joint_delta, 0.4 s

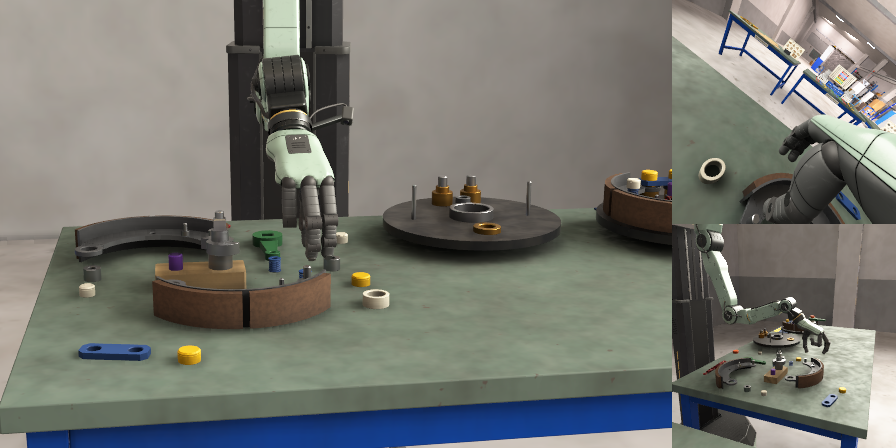R joints -6 15 94 6 -68 -8, 690 100 926, 8 3 -100, 97 23 9, 70, tips 19 12 149, 31 101 150, 8 101 150, -13 49 80. Torso joints 734. Base. Camera 2167 188 1349, -97 -4 -26, -4 100 0

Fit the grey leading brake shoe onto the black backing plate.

R590558393550551419501t500500500r500500500 B500500500
